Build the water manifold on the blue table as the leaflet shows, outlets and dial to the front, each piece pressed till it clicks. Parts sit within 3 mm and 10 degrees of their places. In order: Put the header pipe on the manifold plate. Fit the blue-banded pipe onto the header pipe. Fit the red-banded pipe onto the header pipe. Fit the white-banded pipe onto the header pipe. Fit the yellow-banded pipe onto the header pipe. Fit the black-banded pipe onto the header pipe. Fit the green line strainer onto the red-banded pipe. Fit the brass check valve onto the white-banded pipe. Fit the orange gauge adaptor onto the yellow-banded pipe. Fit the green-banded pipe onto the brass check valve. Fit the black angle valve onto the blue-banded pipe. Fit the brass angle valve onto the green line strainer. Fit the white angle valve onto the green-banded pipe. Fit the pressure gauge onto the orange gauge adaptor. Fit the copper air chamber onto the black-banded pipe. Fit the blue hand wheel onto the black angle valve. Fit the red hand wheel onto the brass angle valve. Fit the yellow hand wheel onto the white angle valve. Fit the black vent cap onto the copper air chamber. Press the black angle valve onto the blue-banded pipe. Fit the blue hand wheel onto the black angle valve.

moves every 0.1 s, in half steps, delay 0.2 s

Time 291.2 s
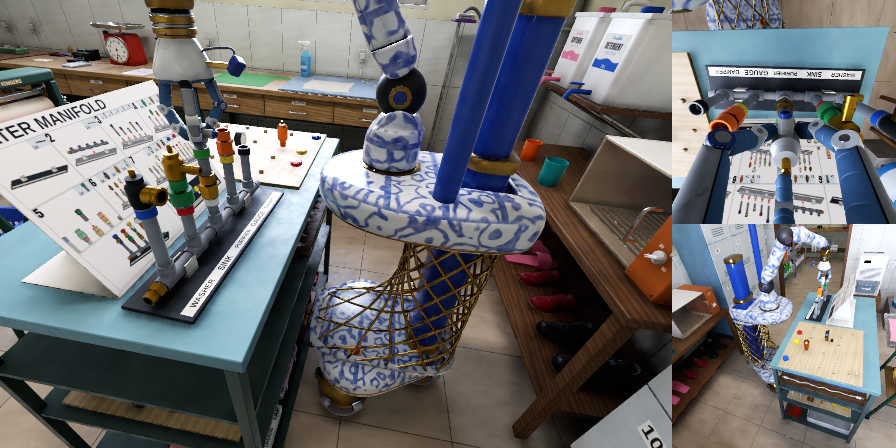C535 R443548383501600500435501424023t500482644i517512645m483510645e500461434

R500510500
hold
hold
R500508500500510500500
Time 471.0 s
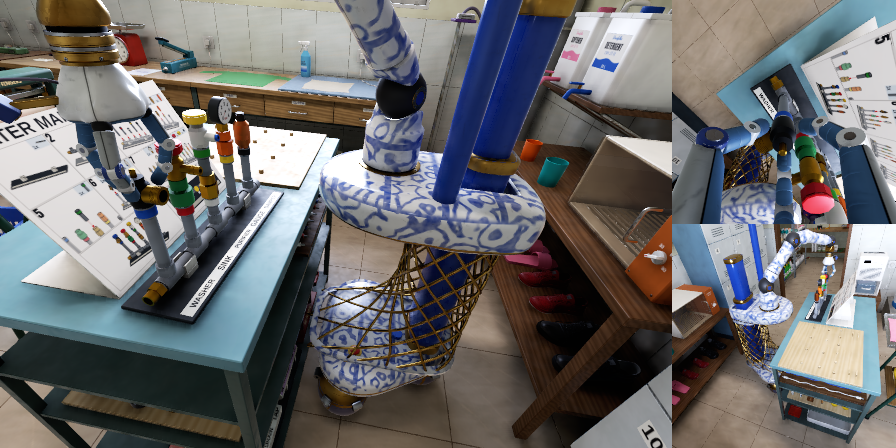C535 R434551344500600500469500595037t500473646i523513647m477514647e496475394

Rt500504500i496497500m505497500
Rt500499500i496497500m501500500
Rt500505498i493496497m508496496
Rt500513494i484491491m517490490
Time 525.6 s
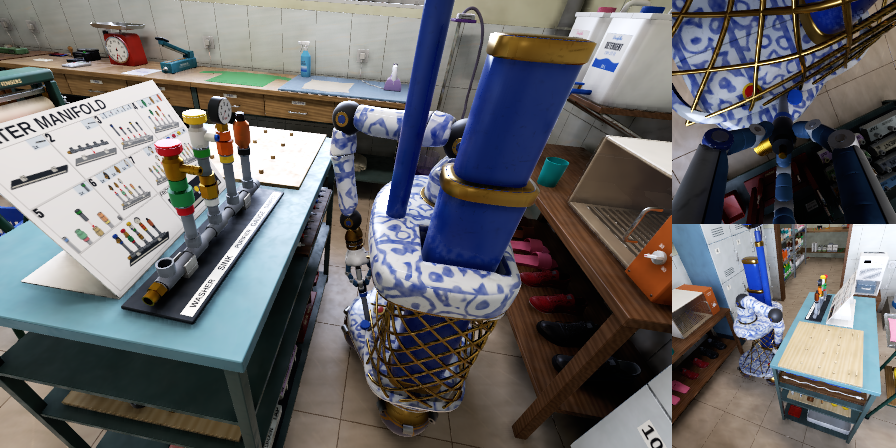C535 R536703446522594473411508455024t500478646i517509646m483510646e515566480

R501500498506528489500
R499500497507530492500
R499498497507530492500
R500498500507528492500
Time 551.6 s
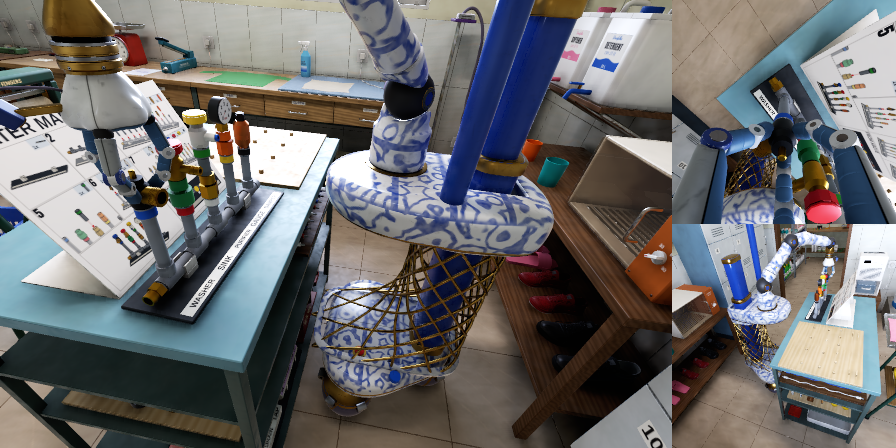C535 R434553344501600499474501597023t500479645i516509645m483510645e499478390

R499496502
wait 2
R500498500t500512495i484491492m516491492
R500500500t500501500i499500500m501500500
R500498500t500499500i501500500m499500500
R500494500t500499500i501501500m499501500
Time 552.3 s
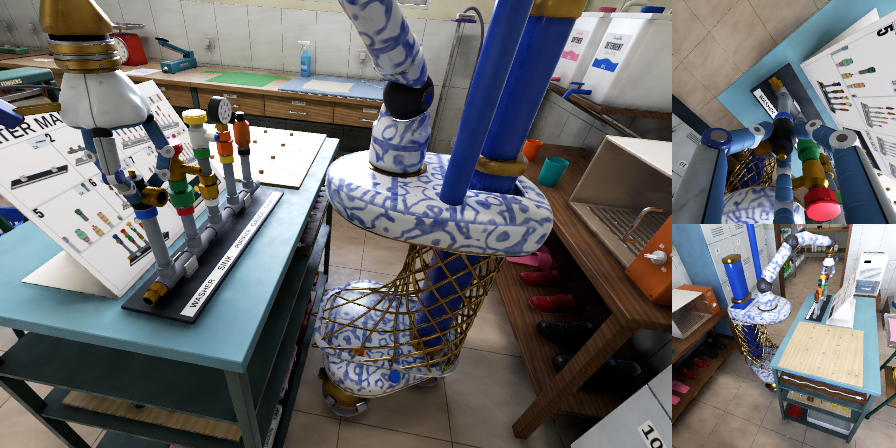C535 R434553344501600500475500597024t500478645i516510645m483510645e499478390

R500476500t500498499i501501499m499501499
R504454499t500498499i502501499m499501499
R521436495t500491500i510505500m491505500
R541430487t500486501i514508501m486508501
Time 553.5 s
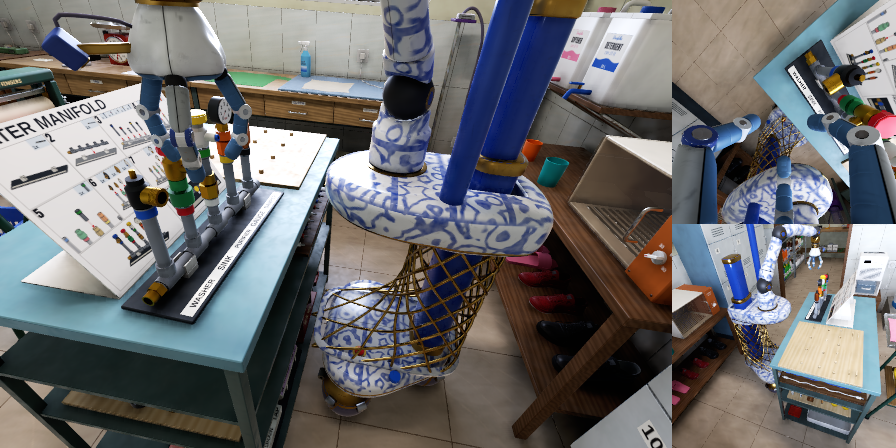C535 R465537335500600500480500598061t500461646i533519646m467519646e519464394

R595550490501510498500e542488507
R592554493501512498500
R589560496500512500500
R585566499500512500500
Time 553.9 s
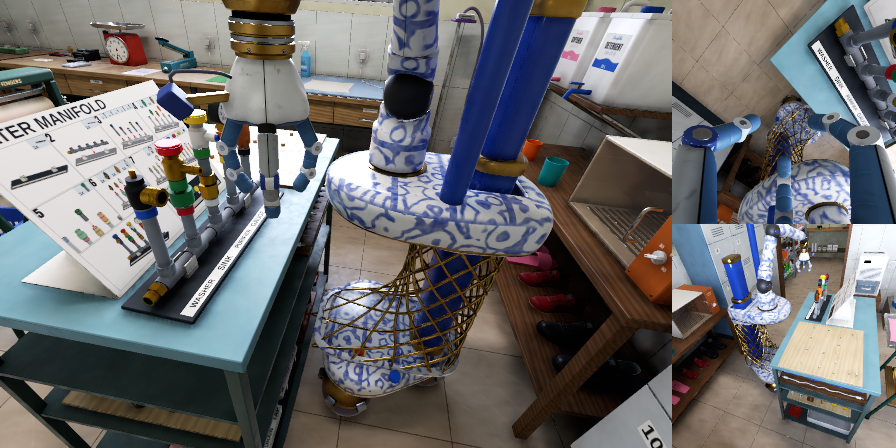C535 R486547332500600500486500599061t500461646i534519646m467519646e529461397

R577574500498512499500
R565582503498512499500
R551590506500510500500
R542598509501508498500
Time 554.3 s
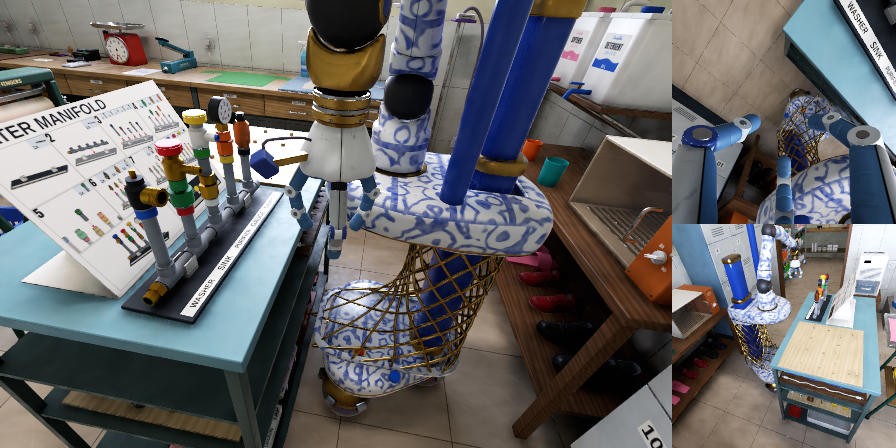C535 R505562331499600500495500600061t500461646i534519646m467519646e535460396

R531602509501508498500
R522602510498508499500
R519604511498506499500e507540441
R517606513500506500500e515548435
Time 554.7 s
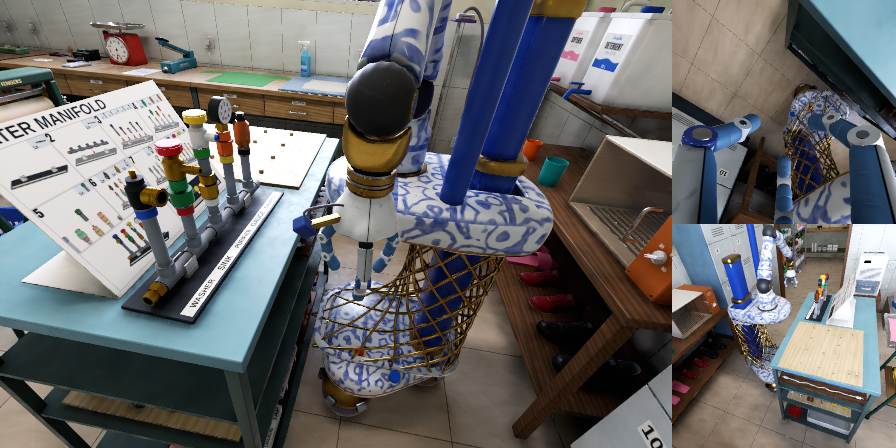C535 R514583333500600501502499600061t500461646i534519646m467519646e536465388

R516606510499508502500e509554435
R513606511497508501500e495558438
R515604512498506499500e492564442
R515604512498506499500e490570445
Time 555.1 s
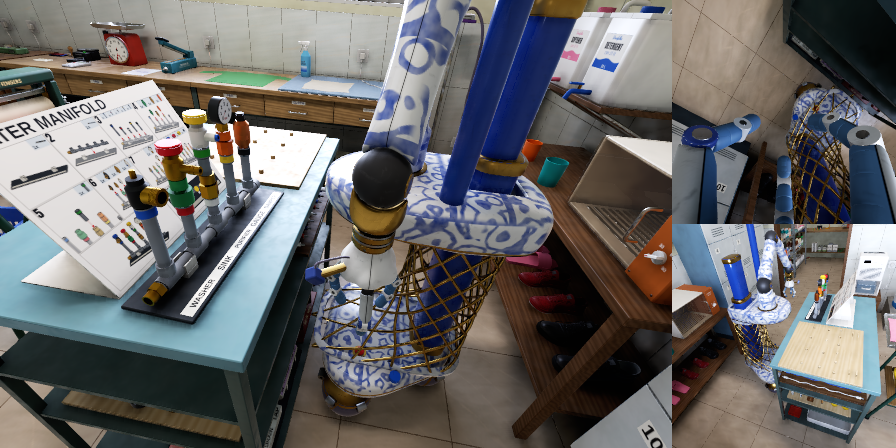C535 R518606335500600501508499600061t500461646i534519646m467519646e537475374

R517604513497508501500e484574450
R519604518500508500500e477578453
R526600522500506500500
R533596527498506499500
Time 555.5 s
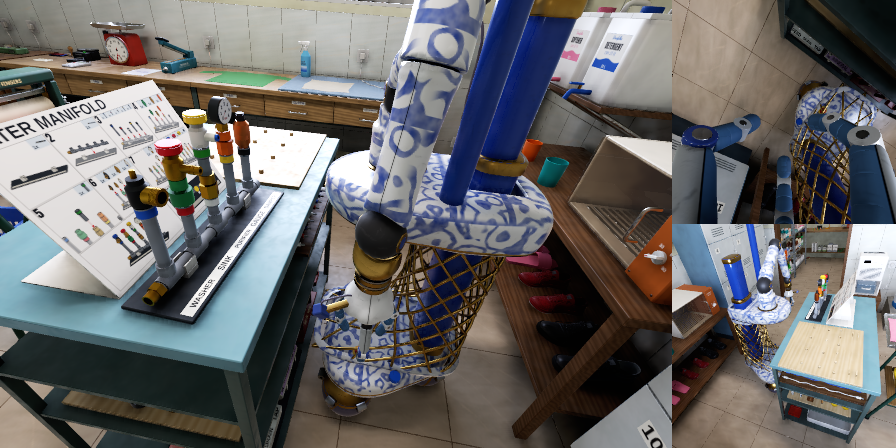C535 R521630337500600500513500599061t500461646i534519646m467519646e535490361

R541592534
R546590538
R549586541
R550582544
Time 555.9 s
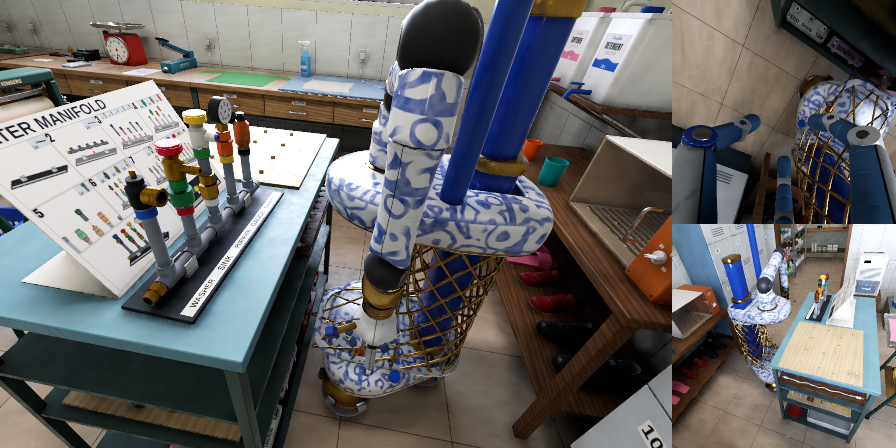C535 R528651343500600501517499599061t500461646i534519646m467519646e531508353

R552580545
R555580548
R555580548
R555578548
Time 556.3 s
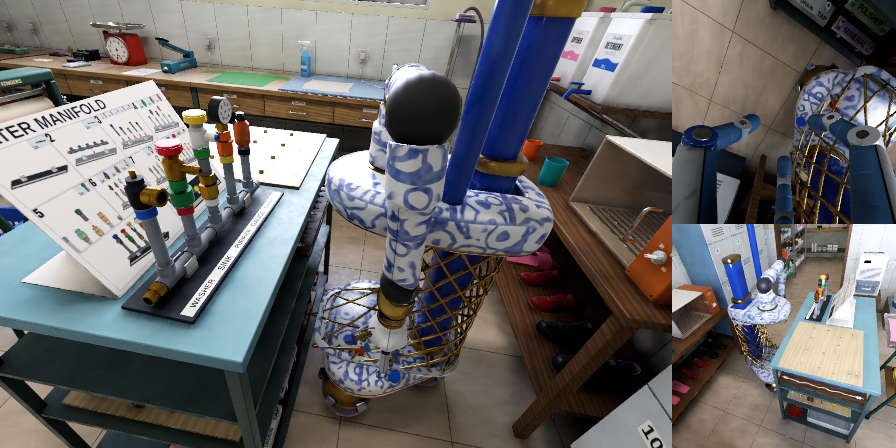C535 R539670352500600500517500599061t500461646i534519646m467519646e530527349

R553576547
R548572543e507588511
R540560536e503576514
R529542526e504554512
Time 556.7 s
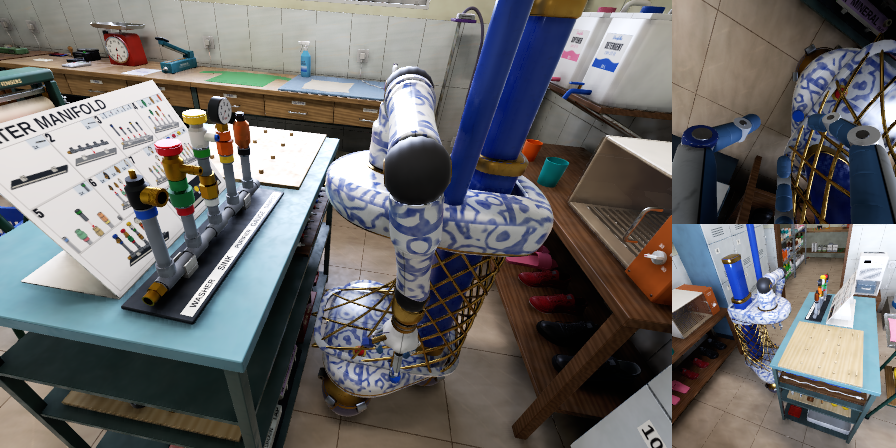C535 R551688363500600500517500598061t500461646i534519646m467519646e533547349

R516522514
R506508507
hold
hold
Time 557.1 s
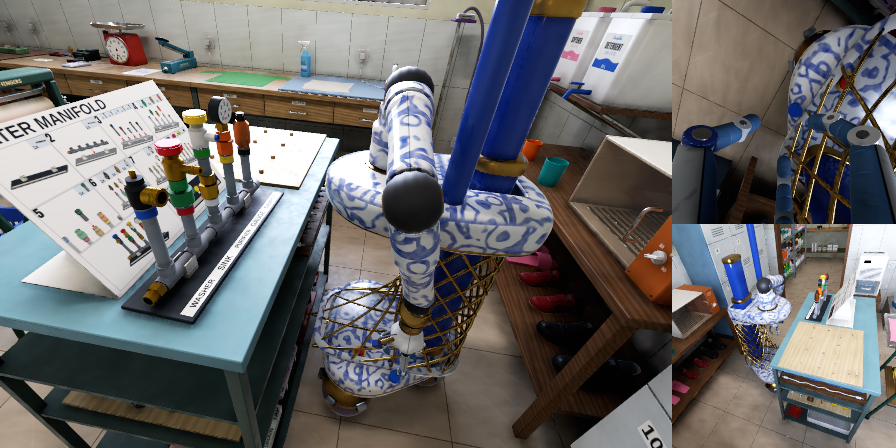C535 R558698369500600500517500599061t500461646i534519646m467519646e534559351

B499500500
B491500500
B479500500
B472500500
B476500500
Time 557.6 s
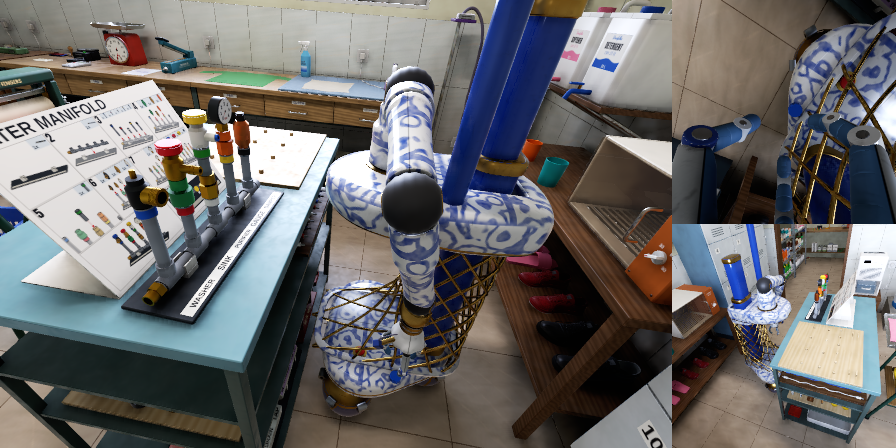C535 R559698369500600500517500599061t500461646i534519646m467519646e536559351

hold
hold
hold
hold
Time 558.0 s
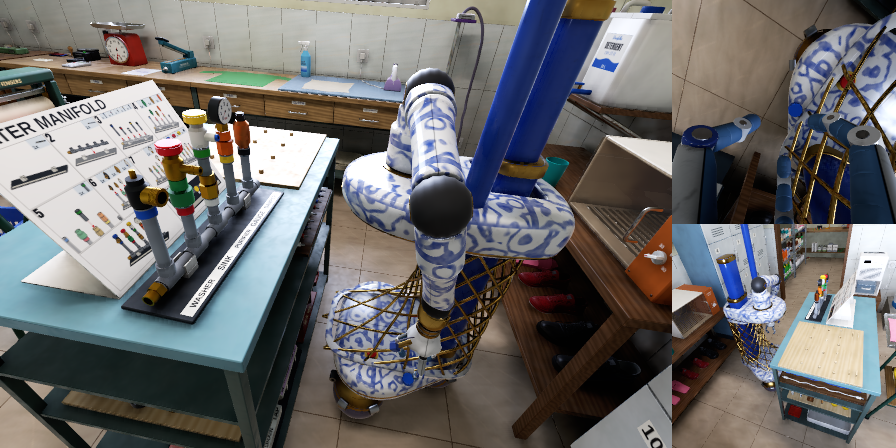C535 R569698367500600500517500599061t500461646i534519646m467519646e545559349

hold
hold
R500502500
R500510500e500510500
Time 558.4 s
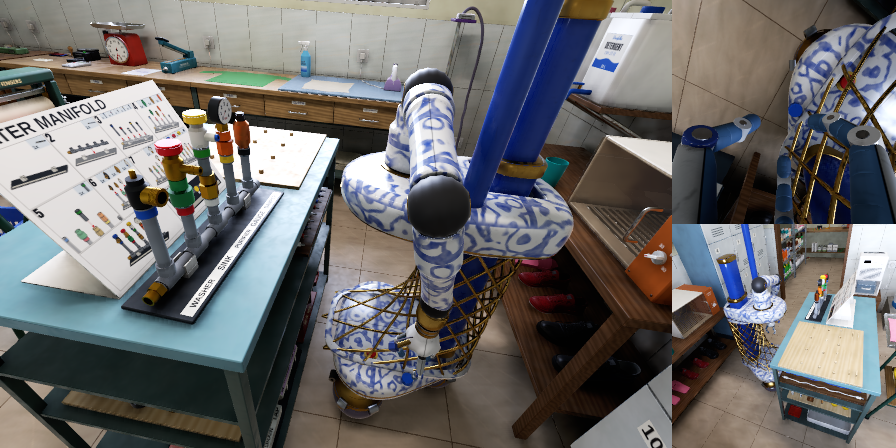C535 R568698367500600500517500599061t500461646i534519646m467519646e544559349

R500524500e500524500
R500538500e500538500
R500548500e499548502
R500550500e501550503
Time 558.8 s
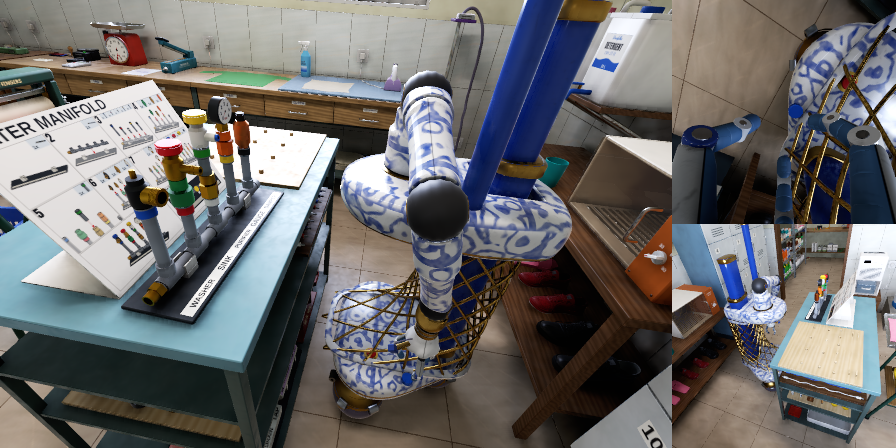C535 R568701367500600500517500599061t500461646i534519646m467519646e544562350

R500544500e499544502
R500536500e500536500
R500534500e500536500
R500534500e500536500
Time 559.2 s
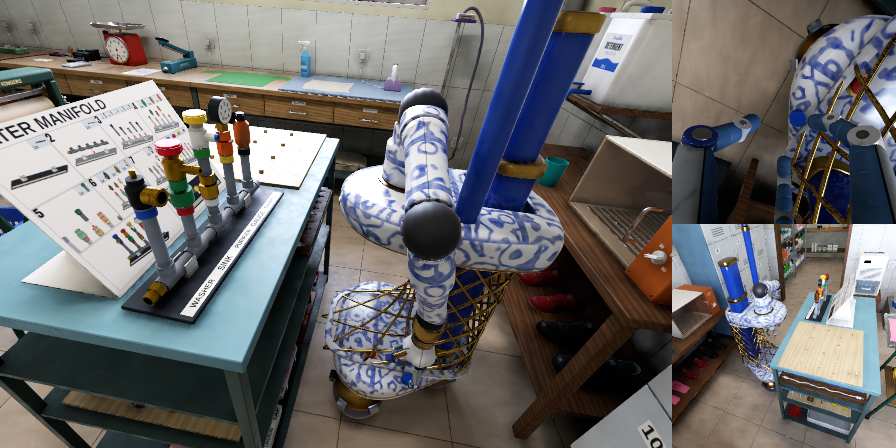C535 R568711367500600500517500599061t500461646i534519646m467519646e544572350

R500534500e500536500
R500534500e500534500
R500532500e500534500
R500530500e499532497
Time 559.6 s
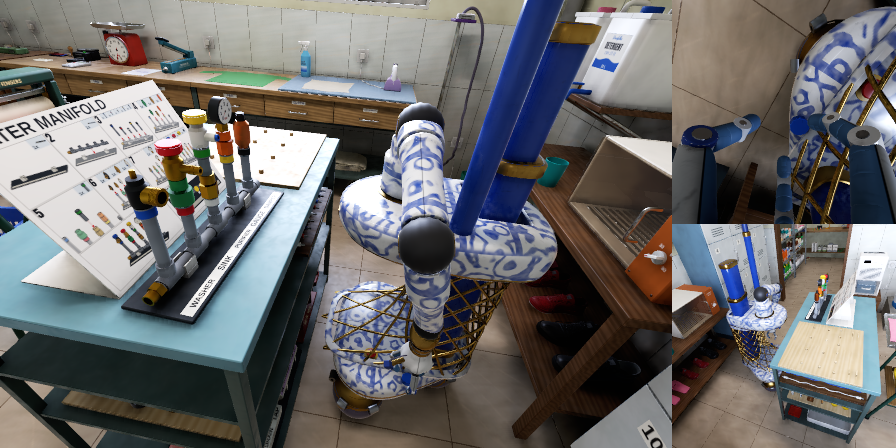C535 R568719367500600500517500599061t500461646i534519646m467519646e544580350

R500522500e498524495
hold
hold
hold
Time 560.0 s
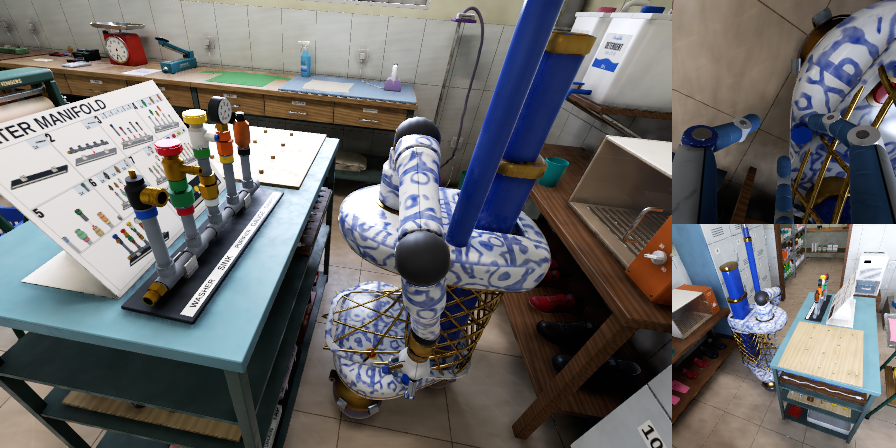C535 R568725367500600500517500599061t500461646i534519646m467519646e544587349

hold
hold
R506506513
R512510526
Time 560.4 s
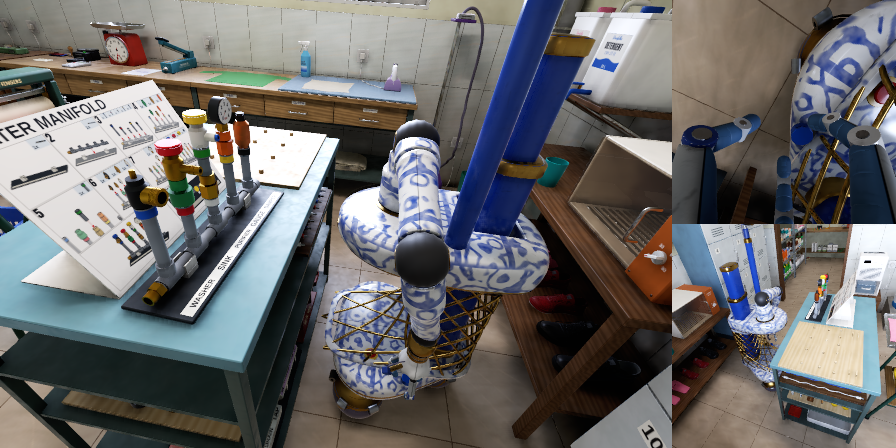C535 R568725367500600500517500599061t500461646i534519646m467519646e544587349

R517512534
R520514537
R517512534
R512510526
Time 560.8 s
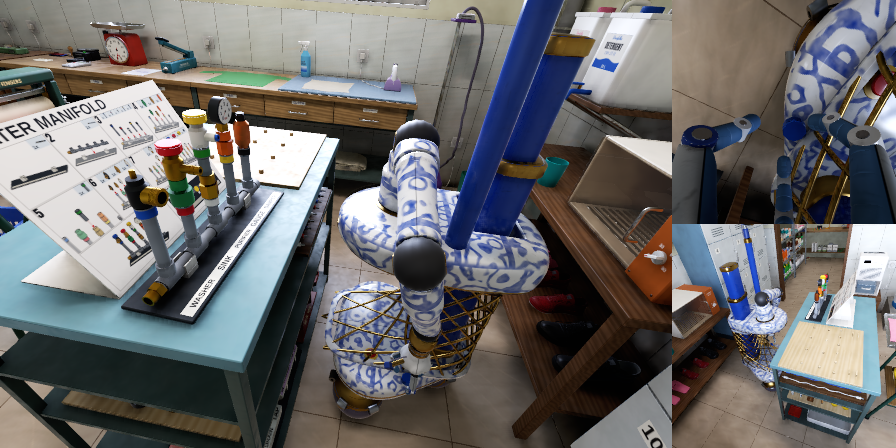C535 R571727373500600500517500598061t500461646i534519646m467519646e544590350

R506506513
hold
hold
hold
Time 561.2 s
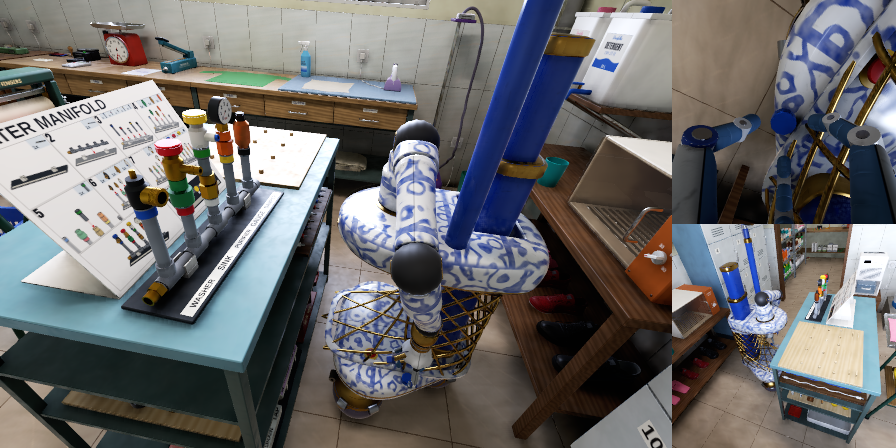C535 R573729377500600500517500599061t500461646i534519646m467519646e544595352

hold
R500514500t500504500i496498500m504498500e514508503
R500528500e514520507
R500530500t500504500m504498500
R500528500t500504500i497498500m504498500
R500520500t500504500i497498500m504498500
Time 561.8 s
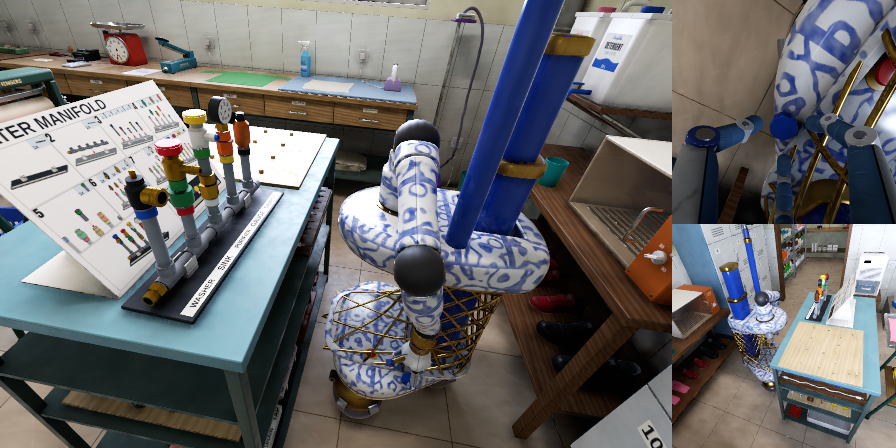C535 R573733377500600500517500599054t500465646i531518646m470518646e546597353

R500512500499502502500t500504500i497498500m504498500
R500506500t500504500i497498500m504498500
R500502500500500500500t500504500i497498500m503498500
R500500500t500504500i497498500m503498500
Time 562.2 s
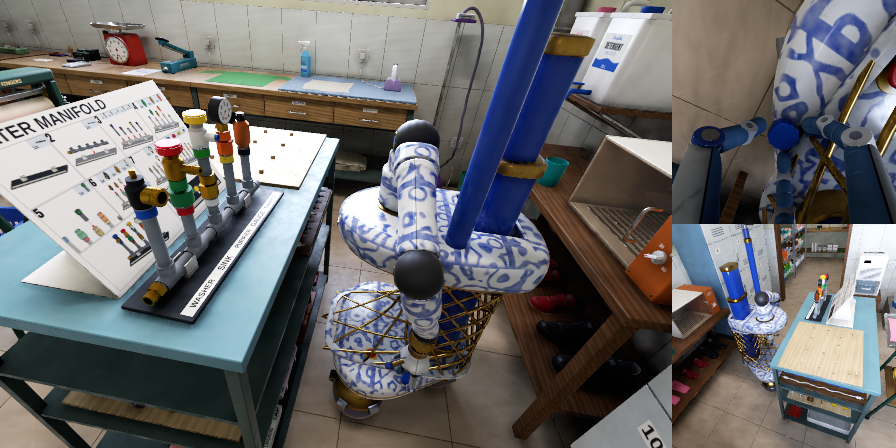C535 R573737377499600500518500598045t500470646i527516646m474515646e547600354

Rt500504500i497498500m503498500
Rt500504500i497498500m503498500
Rt500504500i497498500m504498500
Rt500499500i497498500m499500500
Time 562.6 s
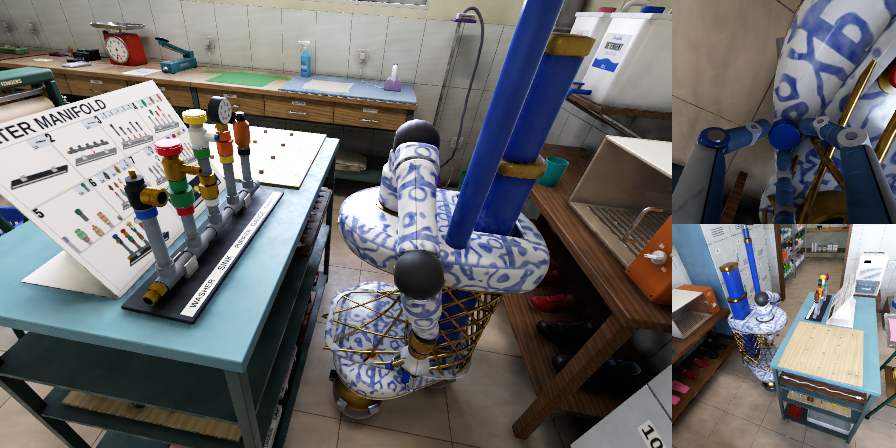C535 R573737377500600500518500598036t500474646i524514646m477513646e547601354

Rt500504499i495498499m505497498
Rt500513494i485492493m515491492
Rt500516493i482490491m520488490
hold
R500492500m518489491e500492500
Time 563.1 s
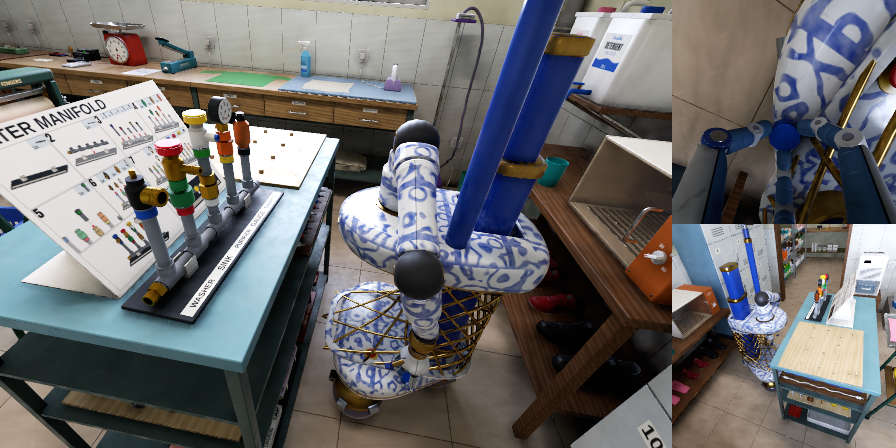C535 R573737377500600500518500598032t500477646i522513646m479512646e547601354

R500482500m518490491e500482500
R500470500i483490491e500470500
R500458500e498460499
R500448500e497450497
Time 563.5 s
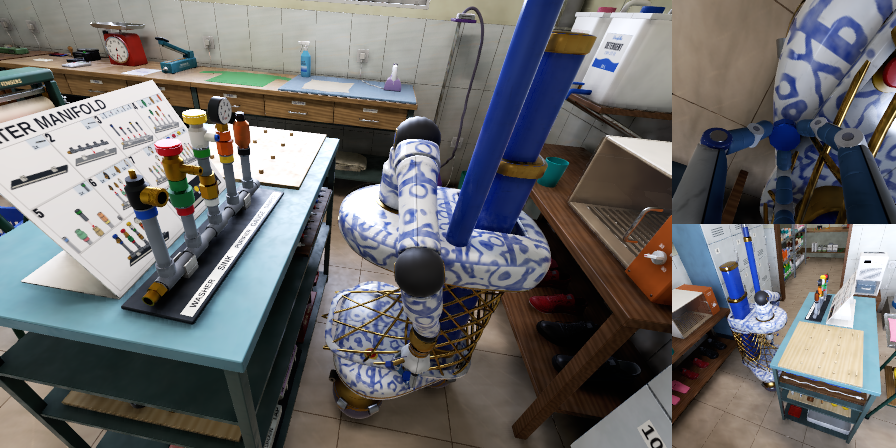C535 R573734377500600500518500598032t500477646i522512646m479512646e547599354

R500450500e499452497
R500456500e500458500
R500460500e502460501
R500460500e502460501
